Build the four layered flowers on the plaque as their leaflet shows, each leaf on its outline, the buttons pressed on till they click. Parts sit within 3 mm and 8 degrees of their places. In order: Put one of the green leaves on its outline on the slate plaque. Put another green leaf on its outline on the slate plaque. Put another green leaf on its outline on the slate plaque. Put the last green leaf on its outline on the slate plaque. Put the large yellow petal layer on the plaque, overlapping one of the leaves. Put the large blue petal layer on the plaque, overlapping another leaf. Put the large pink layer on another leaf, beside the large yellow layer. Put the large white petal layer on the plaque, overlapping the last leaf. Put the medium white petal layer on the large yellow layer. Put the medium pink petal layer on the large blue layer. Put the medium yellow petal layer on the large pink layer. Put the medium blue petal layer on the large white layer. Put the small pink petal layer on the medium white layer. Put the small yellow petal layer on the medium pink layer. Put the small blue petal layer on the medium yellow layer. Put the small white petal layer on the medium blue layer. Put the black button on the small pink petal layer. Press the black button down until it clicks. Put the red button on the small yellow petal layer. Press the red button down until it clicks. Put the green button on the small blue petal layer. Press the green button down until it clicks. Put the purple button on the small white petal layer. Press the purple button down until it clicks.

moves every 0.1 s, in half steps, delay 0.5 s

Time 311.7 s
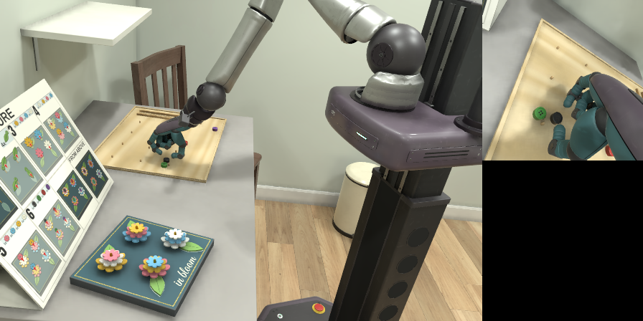C528 R463649514500600501405499532016t517525607i517569608m506543574r490540566l479539559e530522528

Rt500505500i500495500
hold
Ri500495500
Ri501495500
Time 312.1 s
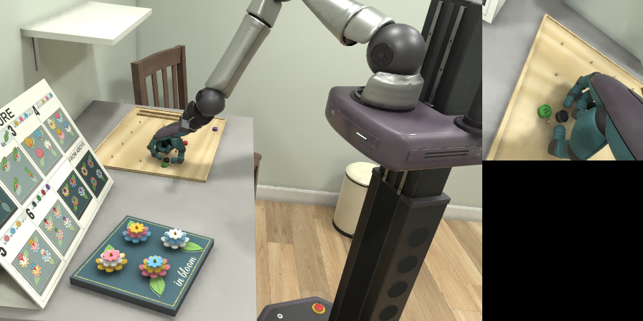C528 R463652514500600501405500531016t517525607i517569608m506543574r490540566l479539559e529524529

Rt501501500i501495500
Rt501502500i501495500
Rt500500499i500499500
Rt500501498i500498498m500500499r500500499
Rt500504498i501496497m500500497r500500497l500500497
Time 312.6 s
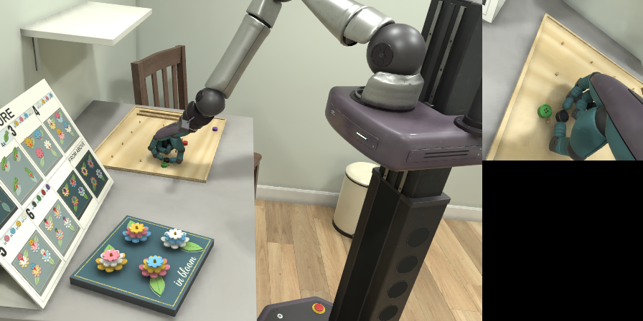C528 R463652514500600501405500531009t517530607i518564608m506543574r490540566l479539559e529524529

Rl501500497
Rt500505499i501495498m500500497r500500497
Ri500494498m500500497r500500497l501501497
R502500499m500500497
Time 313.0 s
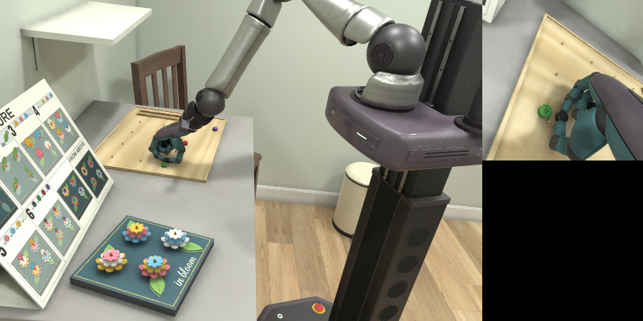C528 R463652514500600501405500531007t518530606i518560608m506543574r490540566l479539559e529524529

Ri501494498m500500497r500500497
Rm500500497r500500497l500500498
hold
Rm500500497r500501497l500500498
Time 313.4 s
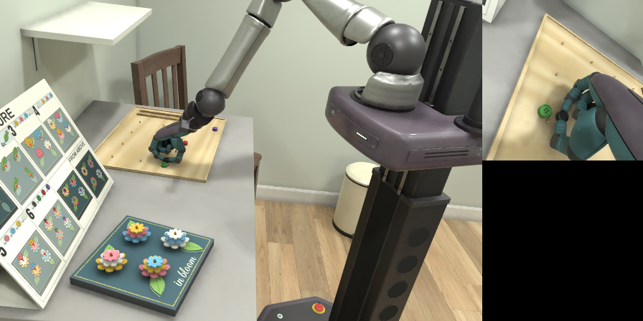C528 R463652514500600501405500531005t518532606i519560607m506544571r490540563l479539557e529524529

hold
hold
R502484499m500501498r500501499l500501499
R502468493
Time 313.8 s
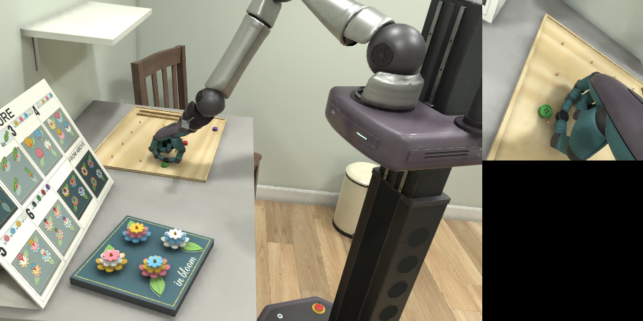C528 R462652514500600501405500531005t518532606i518560608m506544567r490540560l479540554e529524529

R499452468500496500500
R497448437500492500500r499501499l500501499e491454472
R494456399500486500500
R491468372500484500500
R490476354500482500500
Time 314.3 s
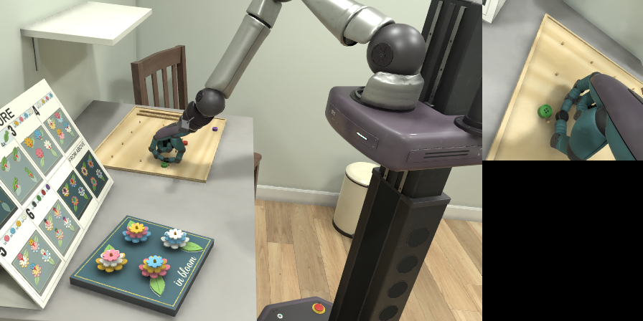C528 R462651514500600501405500531005t518532607i519560608m507544563r490541557l479541552e529523528

R491478349500480500500e450484430
R492472348500478500500e454482429
R491464349500478500500e459476426
R491458349500478500500
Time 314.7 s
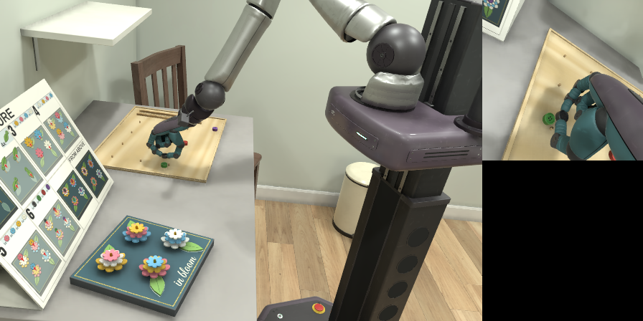C528 R461644501500600501403500526005t518532606i519560608m507545563r490542556l478542551e527517523

R489460350500478500500
R490468347499476498500
R490476347500476500500e462490411
R490486347498476501500e462504411
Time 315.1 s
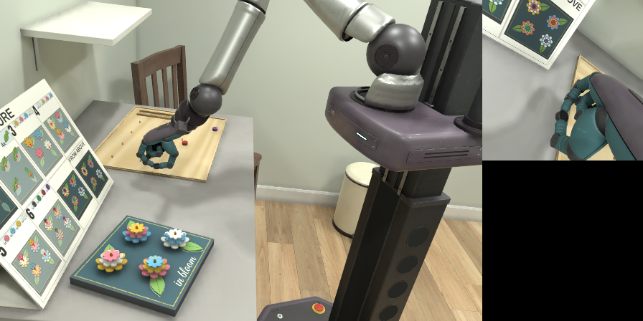C528 R460641481500600501401500516005t518532607i519560608m507545563r490542556l478542551e519514512

R490492347498478501500e464512412
R490496344498478501500e465516404
R490498344500478500500e468518401
R490500344500480500500e471522399
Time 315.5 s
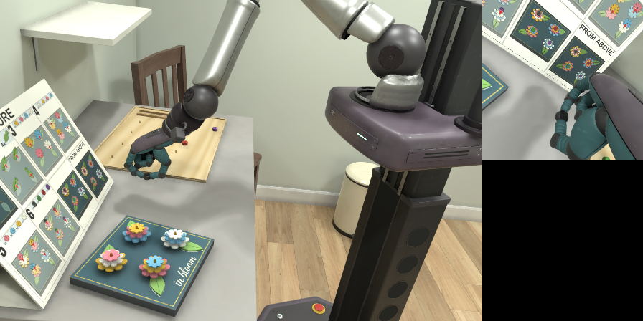C528 R458635454500600501400500503005t518532607i519560608m507545563r490542556l478542551e513510497

R491504349500480500500e474526399
R492508360498482501500e479530406
R494516379498486501500e482534416
R495520414500490500500e485536441
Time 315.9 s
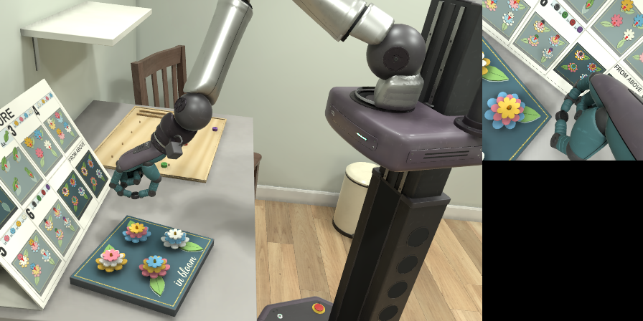C528 R456634433500600500400500492005t518532607i519560608m507545563r490542556l478542551e508511483

R496520445500494500500e488532461
R499516473500496500500e493522480
hold
R500504497
